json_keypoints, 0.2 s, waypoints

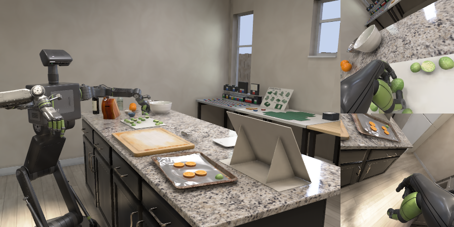R 427 -283 171, 0 -1 -100, 100 0 0, 30, tips 15 15 125, 15 78 125, 7 44 74, -9 41 66, -21 39 60. L 146 771 67, 1 0 -100, 9 -100 1, 18, tips 17 -24 106, 17 -69 108, 6 -44 66, -10 -41 59, -22 -41 53. Base. Camera 1674 -1147 534, -55 82 -18, 83 56 0
{"right": {"points": [427.5, -282.2, 290.9, 401.9, -282.8, 171.0, 452.2, -282.7, 170.9], "thumb": [15.5, 15.5, 124.9], "index": [15.3, 77.6, 125.5], "middle": [6.6, 43.9, 74.3], "ring": [-9.5, 40.5, 66.0], "little": [-21.0, 38.6, 59.9]}, "left": {"points": [145.4, 771.5, 187.0, 147.7, 752.0, 67.1, 144.4, 789.8, 66.9], "thumb": [17.2, -23.7, 106.2], "index": [16.9, -68.8, 108.0], "middle": [6.4, -44.4, 66.5], "ring": [-9.6, -40.9, 59.3], "little": [-21.6, -40.7, 53.5]}, "base": [0.0, 0.0, 0.000]}

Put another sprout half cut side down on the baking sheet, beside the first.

{"right": {"points": [427.9, -282.1, 290.1, 402.6, -282.7, 170.3, 452.0, -282.6, 170.0], "index": [15.4, 77.6, 125.4], "middle": [6.5, 44.1, 73.7], "ring": [-9.6, 40.6, 65.0], "little": [-20.5, 38.7, 59.2]}, "left": {"points": [145.7, 771.7, 215.0, 147.5, 754.2, 95.1, 144.6, 787.6, 94.9], "thumb": [16.2, -24.7, 106.2], "index": [18.0, -63.9, 106.8], "middle": [6.4, -44.5, 66.5], "ring": [-10.5, -41.9, 58.3], "little": [-21.4, -40.7, 53.4]}, "base": [-0.7, 0.4, 0.000]}
